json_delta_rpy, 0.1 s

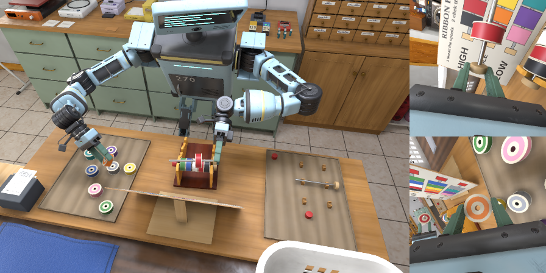R 600 -260 142, 25 64 -72, -17 -71 -69, 51. L 579 169 205, 92 0 -40, -40 -7 -91, 30. Base. Camera 1169 232 955, -67 -12 -73, -18 98 0

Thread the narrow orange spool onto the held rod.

{"right": {"position": {"x": 3.9, "y": 23.1, "z": 9.3}, "rotation": {"roll": 5.4, "pitch": 3.2, "yaw": -2.2}, "grip": 0.37}, "left": {"grip": 0.00}}
